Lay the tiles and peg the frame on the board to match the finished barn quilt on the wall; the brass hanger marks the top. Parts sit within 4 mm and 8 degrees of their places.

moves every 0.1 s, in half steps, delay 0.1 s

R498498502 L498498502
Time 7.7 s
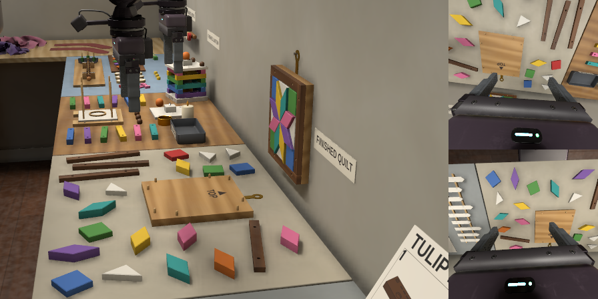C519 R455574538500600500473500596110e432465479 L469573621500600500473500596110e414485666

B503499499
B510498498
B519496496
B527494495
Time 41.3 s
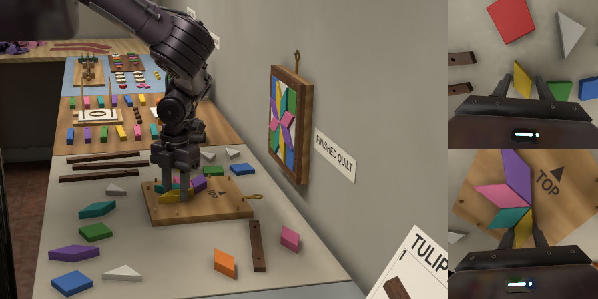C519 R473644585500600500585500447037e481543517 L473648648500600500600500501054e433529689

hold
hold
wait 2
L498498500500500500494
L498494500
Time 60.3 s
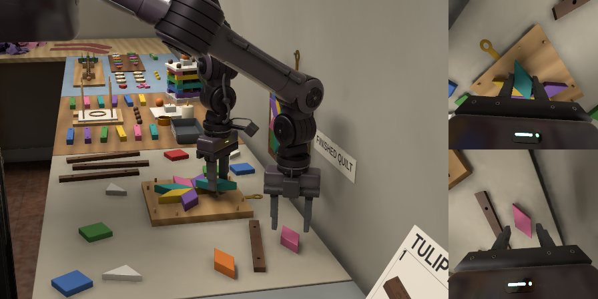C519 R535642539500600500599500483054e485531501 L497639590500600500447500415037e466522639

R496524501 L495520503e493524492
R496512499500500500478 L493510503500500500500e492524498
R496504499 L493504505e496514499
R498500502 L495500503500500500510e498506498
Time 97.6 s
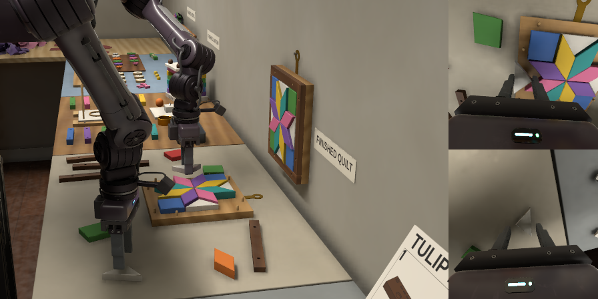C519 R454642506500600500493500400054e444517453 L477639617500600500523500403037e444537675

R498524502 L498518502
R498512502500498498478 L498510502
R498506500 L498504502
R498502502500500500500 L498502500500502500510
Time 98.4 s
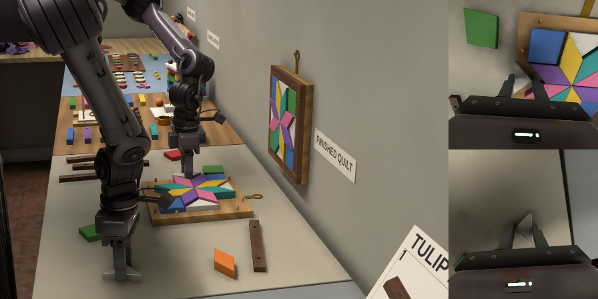C519 R454648506500600500494500400037e446521454 L477644617500600500522500402045e444539674

hold
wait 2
R498498502
R498494502 L498494502
R498488502 L498486502
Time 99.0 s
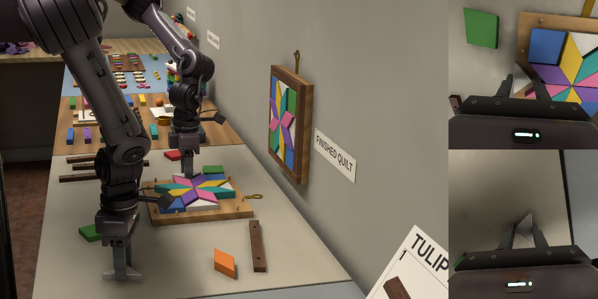C519 R454648506500600500494500400037e446521454 L477644617500600500522500402044e444539674

R498472502 L500480502
R499458504500502500500 L498478508
R499452516500510500500 L492482529
R499452533500520500500 L486492552e480478536
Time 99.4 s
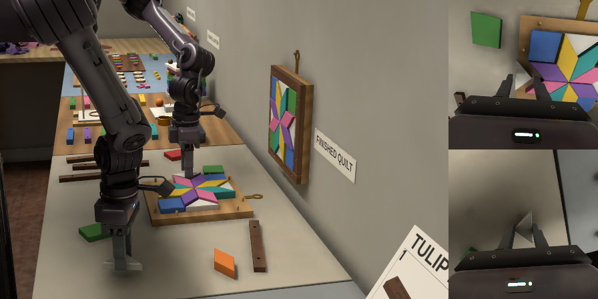C519 R454642506500600500492500400037e444518453 L477640618500600500522500402044e444537675

R501462551500528500500 L484502564
R502474566500534500500 L487508561
R501488578500536500500e546548535 L490514535
R503496587500536500500e557560549 L496518507
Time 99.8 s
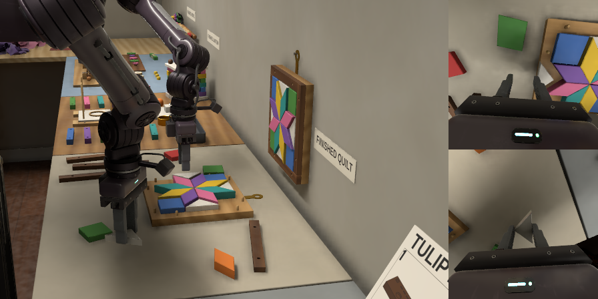C519 R454634519500600500470501405037e447519454 L474641631500600500522500402044e438533683

R505500587500536500500 L503514484
R503500587500536500500 L506506471
R503500589500536500500 L505500468
R503498589500536500500 L501498476
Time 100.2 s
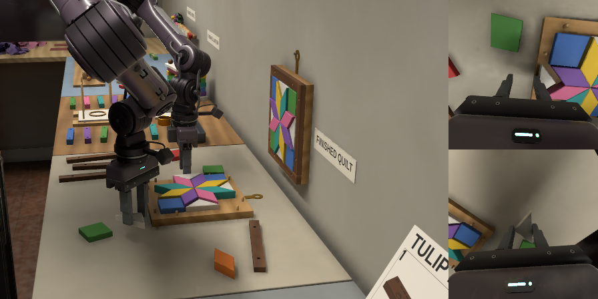C519 R456634538500600500446501416037e458533466 L476643627500600500522500402044e440535681

R501498588500536500500 L499498485
R501498588500538500500 L499496494
R503500589500538500500 L498486502
R503500589500536500500e535530594 L497476505
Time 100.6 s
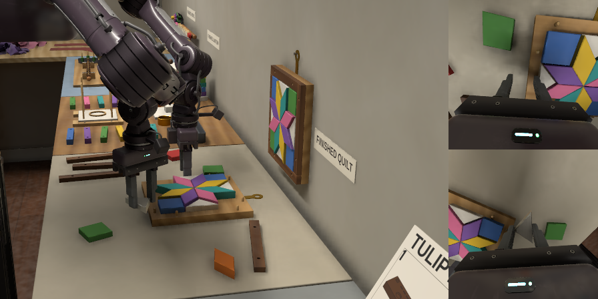C519 R457634558500600500425501434037e465546483 L476643624500600500522500402044e441536679

R503498589500536500500e547506601 L497478505
R503498587500536500500e551490601 L499484504500500500540
R503498579500536500500e541486593 L503476505500510500540
R503500568500536500500e531484581 L508466510500520500540
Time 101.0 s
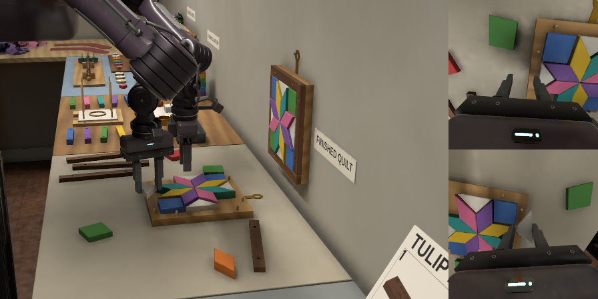C519 R458634577500600500410500457037e474549504 L476638625500600500521500402044e441534680

R501506551502530500500e519488562 L515476516500530500540
R500512535502524500500e506498538 L520490521500536500527
R500510516 L523498526500536500500
R497504503500504500500 L527498528500536498500
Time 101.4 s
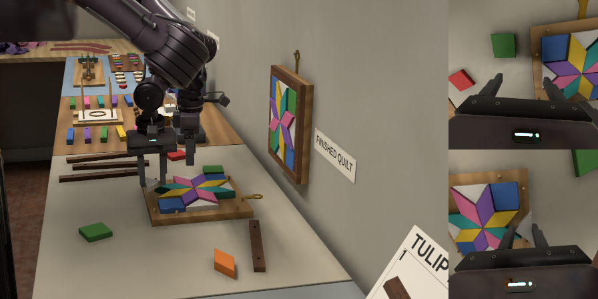C519 R459636587500600500403500477037e479547518 L480634630500600500497500400091e442530682

R498502500 L527498528500538500500
R498500500 L527498528500538500500
L527500528500538500500
R498498498 L527500528500538498500
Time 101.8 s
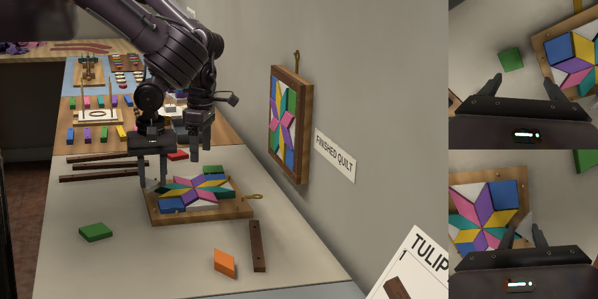C519 R459637588500600500403500477037e478548519 L486634636500600500469500405091e443527683

L523504526500536500500
L522510523502536500500
L517514516500532498500
L508514510500524500500
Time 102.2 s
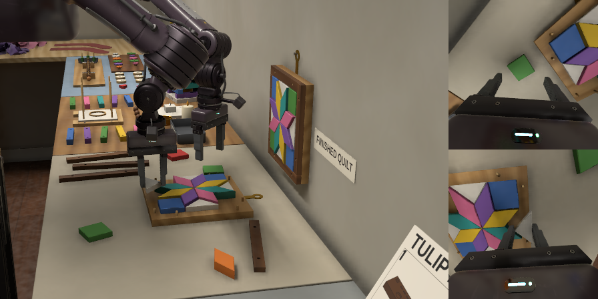C519 R459637588500600500403500477037e478548519 L492637642500600500442500419091e445525682

L503510505500512500500
L500504500
hold
hold
